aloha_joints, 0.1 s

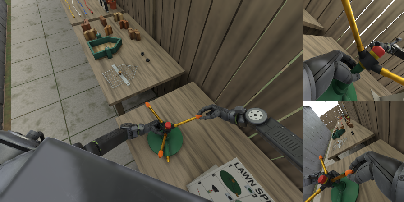R joints 41 47 -67 87 116 -40 11, 471 -95 209, -45 76 -46, 89 35 -29, 9, tips 12 28 104, 20 50 105, 5 49 105, -8 36 47, -18 35 43. L joints 4 20 -34 62 143 -52 -46, 390 38 99, -20 -98 -4, -98 20 -1, 16, tips 13 -25 104, 19 -53 105, 5 -54 105, -9 -36 47, -18 -35 43. Torso joints 912. Base. Camera 120 22 769, 52 19 -83, 33 -94 0
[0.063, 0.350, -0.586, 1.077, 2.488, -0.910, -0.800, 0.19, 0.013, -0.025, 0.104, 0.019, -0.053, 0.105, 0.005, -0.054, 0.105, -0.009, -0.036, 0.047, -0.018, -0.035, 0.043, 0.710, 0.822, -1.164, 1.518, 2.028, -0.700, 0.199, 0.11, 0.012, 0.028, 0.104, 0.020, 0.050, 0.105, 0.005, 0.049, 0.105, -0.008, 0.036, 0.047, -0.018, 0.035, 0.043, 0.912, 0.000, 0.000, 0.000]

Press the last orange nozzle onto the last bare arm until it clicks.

[0.060, 0.353, -0.584, 1.082, 2.489, -0.910, -0.799, 0.01, 0.016, -0.044, 0.098, 0.018, -0.040, 0.100, 0.005, -0.045, 0.102, -0.009, -0.036, 0.046, -0.018, -0.035, 0.043, 0.715, 0.820, -1.188, 1.534, 2.020, -0.673, 0.210, 0.00, 0.014, 0.048, 0.096, 0.019, 0.040, 0.101, 0.004, 0.040, 0.100, -0.008, 0.035, 0.047, -0.018, 0.034, 0.043, 0.911, 0.000, 0.000, 0.000]
